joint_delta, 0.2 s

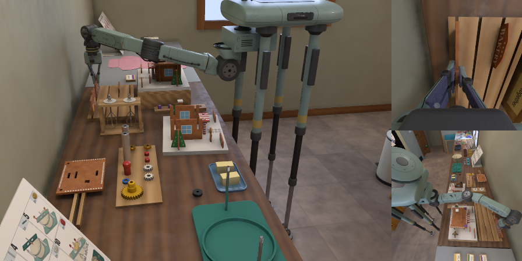R joints 2 105 98 44 74 96 -132, 848 -273 92, 0 1 -100, -100 6 0, 5. Torso joints 602. Base. Camera 745 1558 678, -21 -87 -45, -97 23 1

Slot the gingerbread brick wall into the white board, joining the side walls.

R507510497484497514507495 B500500500
